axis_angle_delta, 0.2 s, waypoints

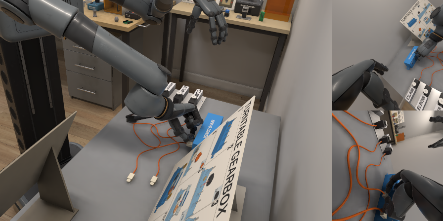R 669 144 30, 59 26 -77, -26 96 12, 1, tips 16 33 108, 25 56 110, 6 45 63, -14 43 56. L 492 354 244, 0 0 -100, -100 0 0, 96, tips 17 13 122, 29 -106 123, 6 -107 125, -18 -107 121. Base. Camera 1064 -432 564, -56 62 -55, 71 70 8

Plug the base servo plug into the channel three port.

right position: -0.1 -0.1 0.1; rotation: 0.71 0.41 0.58 0.1; gripper: 0.0; thumb: 0.5 1.8 -1.0; index: -0.1 -1.6 -1.2; middle: 0.0 0.0 0.0; ring: 0.0 0.0 0.0
left position: 0.0 0.0 0.0
base: 0.0 0.0 0.0
